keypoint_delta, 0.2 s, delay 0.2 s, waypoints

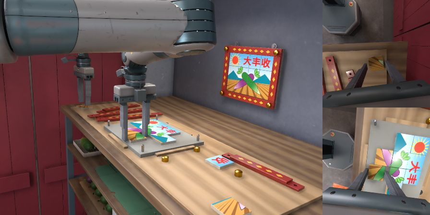R -73 314 872, 1 100 1, 85 -2 52, 62. L -352 308 1294, 0 100 0, -61 0 79, 68. Base. Camera 350, 1 24 97, 100 -4 0

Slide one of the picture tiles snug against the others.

R500495499529510519527486517 L500500500498501503503501496 B500500500
